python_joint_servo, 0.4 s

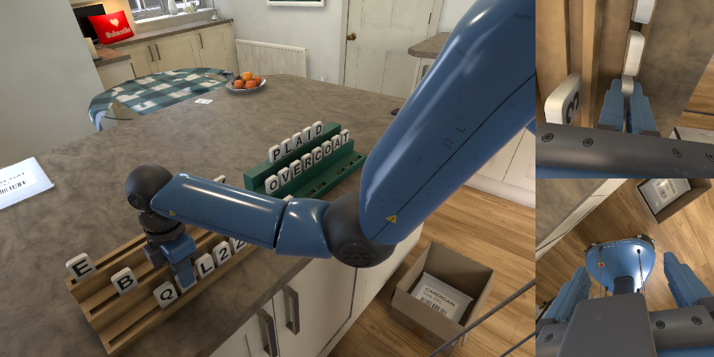R joints -15 5 111 0 -113 15, 446 -120 115, 4 1 -100, 0 -100 -1, 94. L joints 54 16 85 0 -101 61, 345 587 54, 0 0 -100, -90 -43 0, 11. Torso joints 838. Base. Camera -85 509 549, 79 -21 -57, -31 -95 -8
right.servo_j([-0.254, 0.080, 1.942, 0.001, -1.977, 0.255])
right.gripper.move(0.094)
left.servo_j([0.951, 0.282, 1.478, -0.002, -1.758, 1.068])
left.gripper.move(0.011)
torso.move(0.838)
base.move(0.000, 0.000, 0.000)

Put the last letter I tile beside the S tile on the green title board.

right.servo_j([-0.254, 0.079, 1.944, 0.001, -1.977, 0.254])
left.servo_j([0.962, 0.271, 1.603, 0.016, -1.844, 1.062])
left.gripper.move(0.000)
